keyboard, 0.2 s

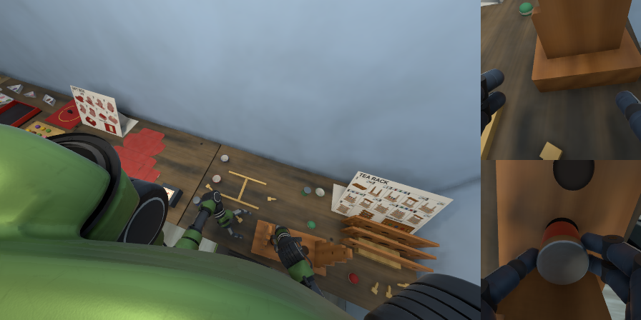R 186 906 68, 0 100 -1, -2 -1 -100, 37, tips 0 -27 145, 12 27 146, -12 27 146. L 23 916 142, 85 50 -17, -33 26 -91, 106, tips 0 62 145, 12 -61 147, -12 -61 146. Base. Camera 1770, 0 86 51, 100 0 0

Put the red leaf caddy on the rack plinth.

R> x15
